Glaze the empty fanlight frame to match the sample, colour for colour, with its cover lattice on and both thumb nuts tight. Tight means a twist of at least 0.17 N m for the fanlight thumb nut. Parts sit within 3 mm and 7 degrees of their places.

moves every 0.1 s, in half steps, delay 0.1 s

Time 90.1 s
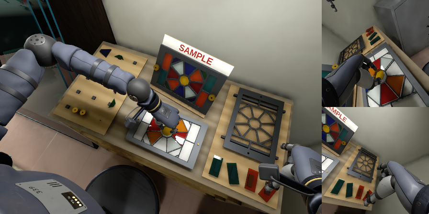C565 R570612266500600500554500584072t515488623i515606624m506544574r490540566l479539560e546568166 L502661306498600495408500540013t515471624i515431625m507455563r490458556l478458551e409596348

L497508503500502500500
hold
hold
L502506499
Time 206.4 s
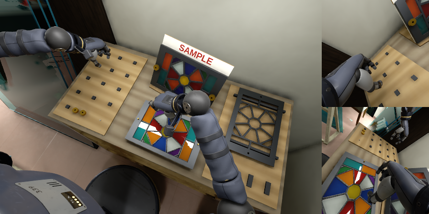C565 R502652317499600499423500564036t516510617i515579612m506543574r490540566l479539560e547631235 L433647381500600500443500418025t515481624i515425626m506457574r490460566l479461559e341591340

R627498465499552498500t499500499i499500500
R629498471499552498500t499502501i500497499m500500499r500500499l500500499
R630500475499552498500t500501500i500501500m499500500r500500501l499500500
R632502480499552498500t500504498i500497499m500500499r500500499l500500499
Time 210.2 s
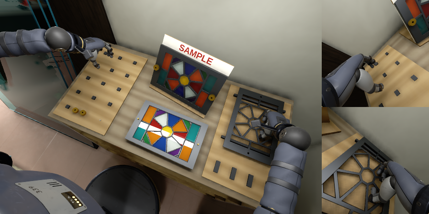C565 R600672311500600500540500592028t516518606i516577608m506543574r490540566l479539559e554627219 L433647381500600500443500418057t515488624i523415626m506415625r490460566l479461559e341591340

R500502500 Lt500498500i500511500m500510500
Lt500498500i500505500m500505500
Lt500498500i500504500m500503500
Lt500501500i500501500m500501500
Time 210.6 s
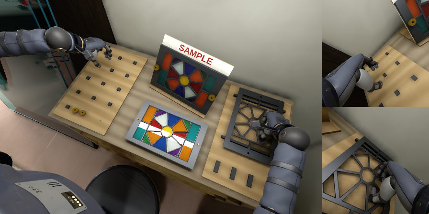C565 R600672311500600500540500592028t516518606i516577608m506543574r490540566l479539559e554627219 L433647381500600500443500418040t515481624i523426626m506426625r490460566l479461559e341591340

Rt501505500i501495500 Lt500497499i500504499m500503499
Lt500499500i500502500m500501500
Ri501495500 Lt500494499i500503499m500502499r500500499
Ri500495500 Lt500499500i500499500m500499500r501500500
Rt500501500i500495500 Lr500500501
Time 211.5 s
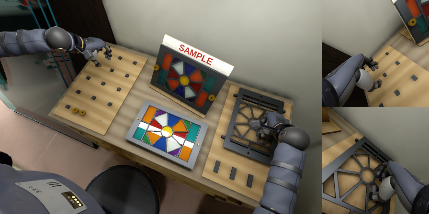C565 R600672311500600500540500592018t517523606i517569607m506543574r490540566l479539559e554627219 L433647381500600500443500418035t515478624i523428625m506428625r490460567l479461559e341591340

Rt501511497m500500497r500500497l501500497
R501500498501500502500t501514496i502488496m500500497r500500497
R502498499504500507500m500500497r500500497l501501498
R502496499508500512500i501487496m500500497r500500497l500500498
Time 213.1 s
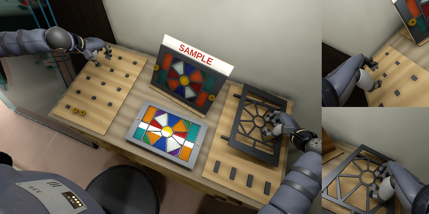C565 R600665311465592519541497591013t517527607i517565608m507544569r490541561l478540555e554626222 L434647381500600500443500418035t515478624i523428625m506428626r490460566l479461559e341591340

hold
hold
R498494499
Rm500500499r500500499l500501499
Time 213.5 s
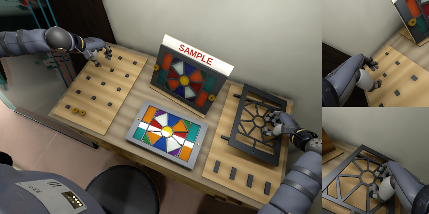C565 R600665311465592519541497591013t517527607i517565608m507544568r490542561l478540555e554626223 L434647381500600500443500418035t515478624i523428625m506428626r490460566l479461559e341591340

hold
hold
R494486493500498500500
R487476485501492498500
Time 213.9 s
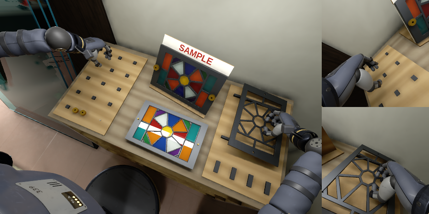C565 R599665311465592518541497591013t517527607i517565608m507544567r490542560l478541554e554626222 L434647381499600500443500418035t515478624i523428625m506428626r490460566l479461559e341591340

R476472467503484495500
R461476453502474493500
R448478444502466491500
R437478441500460492500
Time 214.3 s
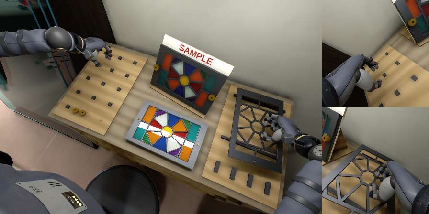C565 R593660304468593515527494596013t517527607i517565608m507544567r490542560l478541554e554626214 L434647381500600500443500418035t515478624i523428625m506428626r490460566l479461559e341591340

R428480446500456492500
R422484454500454494500e500492450
R417488464500454494500
R413490473499454496500
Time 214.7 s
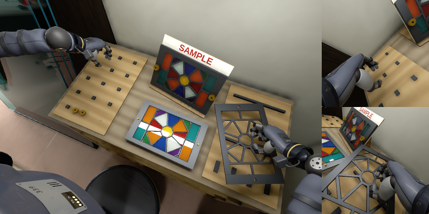C565 R578657292471596505495493600013t517527607i517565608m507544567r490542560l478541554e554626201 L434647381500600500443500418035t515478624i523428625m506428626r490460566l479461559e341591340

R408494485499454496500
R407496496498454499500
R402498508498452499500
R399498517498452501500
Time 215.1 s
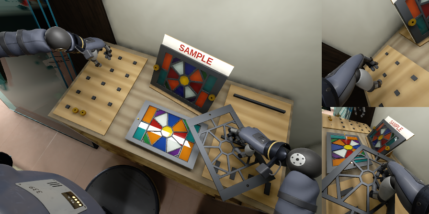C565 R559656289475597494462495592013t517527607i517565608m507544567r490542560l478541554e554627199 L434647381499600500443500418035t515478624i523428625m506428626r490460566l479461559e341591340

R395502526496454501500
R395504533496458501500
R395506541497460503500
R399508546497460503500
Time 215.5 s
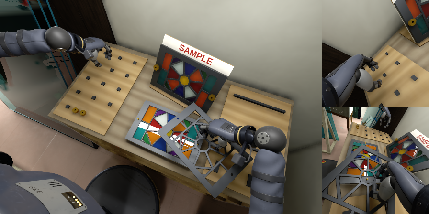C565 R536657294479596485433497574013t517527607i517565608m507544567r490542560l478541554e552631209 L434647381499600500443500418035t515478624i523428625m506428626r490460566l479461559e341591340

R404510551495464504500
R411510551495468504500
R420510548497472505500
R431510543497476505500
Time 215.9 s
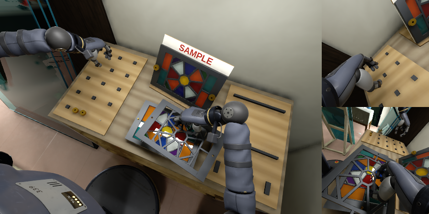C565 R516660305482595476416497554013t517527607i517565608m507544567r490542560l478541554e547635228 L433647381499600500443500418035t515478624i523428625m506428626r490460566l479461559e342591340

R446510535497480503500
R458512529499486502500
R474516518501492502500
R489518505
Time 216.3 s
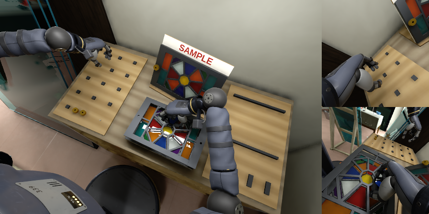C565 R505663312483595472410496543013t517527607i517566608m507544567r490542560l478541554e541637241 L433647381500600500443500418035t515478624i523428625m506428626r490460566l479461559e342591340

R498512499
hold
hold
hold
R500498500506500498500
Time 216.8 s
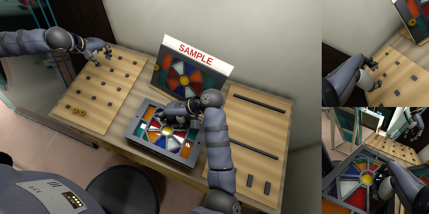C565 R504666312483595473409496542013t517527607i517565608m507544567r490542560l478541554e539638242 L434647381500600500443500418035t515478624i523428625m506428626r490460566l479461559e341591340

R502498499510498497500
R502502499508498498500
R500506500
R499506498
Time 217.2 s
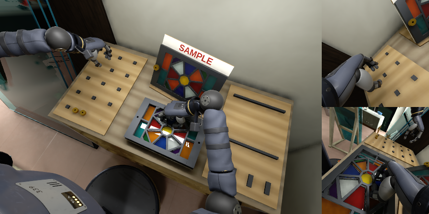C565 R505666313485596477409495541013t517527607i517565608m507544567r490542560l478541554e540639240 L433647381500600500443500418035t515478624i523428625m506428626r490460566l479461559e341591340

R499504498
R500504500
R500504500
R500504500
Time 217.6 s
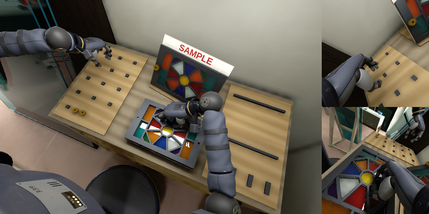C565 R505668312485596478409495541013t517527607i517565608m507544567r490542560l478541554e539639240 L433647381500600500443500418035t515478624i523428625m506428626r490460566l479461559e341591340

R500504500
R500504500502500499500
R500502500503500497500
R500500500507500496500e507498490
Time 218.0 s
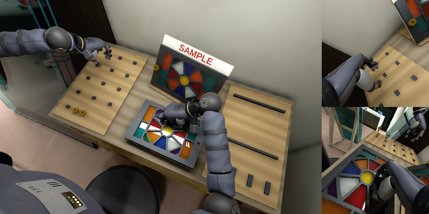C565 R505669312485596478409495541013t517527607i517566608m507544567r490542560l478541554e539640239 L433647381500600500443500418035t515478624i523428625m506428626r490460566l479461559e341591340

R500500500507502496500e507498488
R500498500506502498500
R500498500502500499500t501501498i500497498m500500501
Rm500500502r500500501l501499501
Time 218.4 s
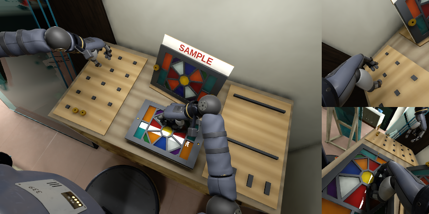C565 R505670313488598483409496541013t517527607i517566608m507544567r490542560l478541554e540640237 L433646381500600500443500418035t515478624i523428625m506428626r490460566l479461559e341591340

hold
R500500500t501501499i500497499
Rt500501500i500499500m500500499l500501500
Rt500499500i500501500r500500499
Rt500498500i500502500l500501499
Rt500496501i500504500
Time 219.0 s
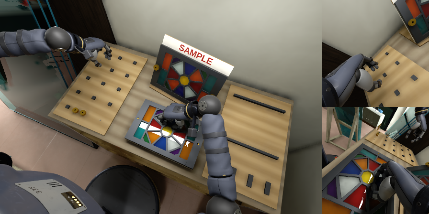C565 R505670313488598483409496541014t517526607i517566608m507544568r490541560l478541555e540640237 L433647381500600500443500418035t515478624i523428625m506428626r490460566l479461559e341591340

Rt499495501i499505500
Rt497490501i498510500m500500503r500500502l500499502
Rt497489501i499508500m500500505l501498503
Rt497489500l501499504
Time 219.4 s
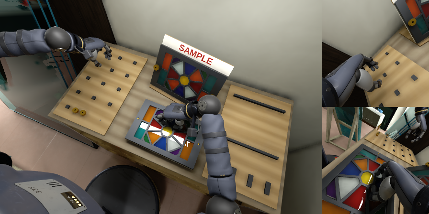C565 R504670313488598483409496541024t516520607i516575608m507544569r490541561l478540555e540640237 L433647381500600500443500418035t515478624i523428625m506428626r490460566l479461559e341591340

Rt498492499m500500503r500500502l501499503
Rt500494499r500500502l500500502
Rt501496499m500500501r500500502
R501502498t501498499r500500502l500500501
R501492498504500499500t502499498
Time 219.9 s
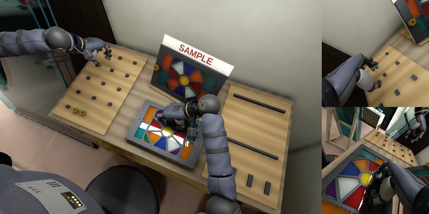C565 R504669313488598483409496541033t514513608i516578608m507544573r490541564l478539559e540640238 L433647381500600500443500418035t515478624i523428625m506428626r490460566l479461559e341591340

R499480498509500495500r500499501
R499462498515500494500t501502499r500499501
R499456498516500491500t500503499m500500501
R499470498
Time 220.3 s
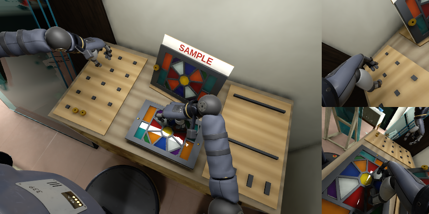C565 R505665313491599489409496541032t516514607i516578608m507544574r490541566l478539560e542639236 L433647381500600500443500418035t515478624i523428625m506428626r490460566l479461559e342591340

hold
hold
hold
hold
